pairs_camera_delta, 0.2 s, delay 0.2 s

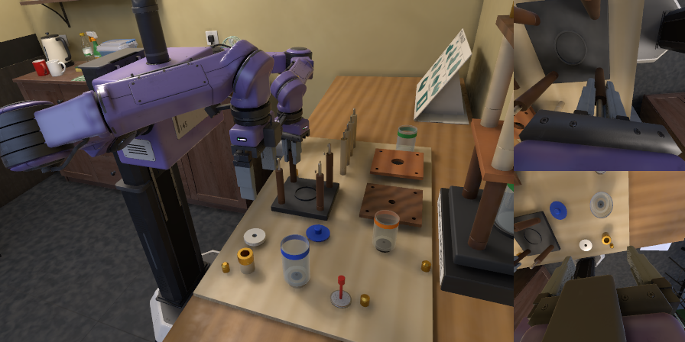R 5 12 667, 11 84 53, -39 53 -76, 94. L 105 -39 1010, 11 84 53, -78 -26 57, 19. Base. Camera 627, -10 -84 -53

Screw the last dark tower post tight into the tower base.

R: position x=+0 y=+0 z=+0 | L: position x=-1 y=+0 z=-2 rotation rx=+1.6 ry=+13.0 rz=+8.4 grip=-19
